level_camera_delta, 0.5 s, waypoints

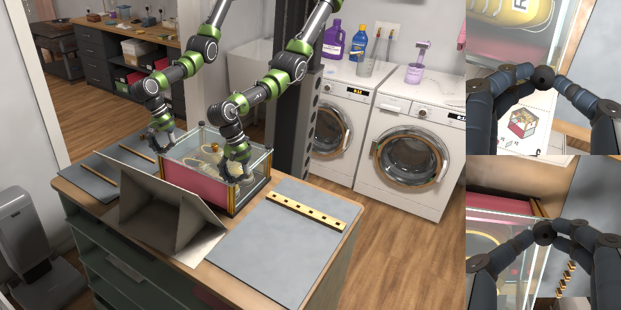R -270 717 1131, -17 98 5, -94 -18 28, 19, tips 0 -18 145, 12 18 146, -12 18 146. L -2 718 948, -16 98 10, 88 18 -45, 19, tips 0 18 144, 12 -18 147, -12 -16 146. Base. Camera 1748, 0 55 83, 100 0 0

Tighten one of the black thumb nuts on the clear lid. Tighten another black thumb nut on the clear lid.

R498500498499630500485t500506499i500495499m500496499 L497500497499631501486t500492497i500510497m500505499 B500500500
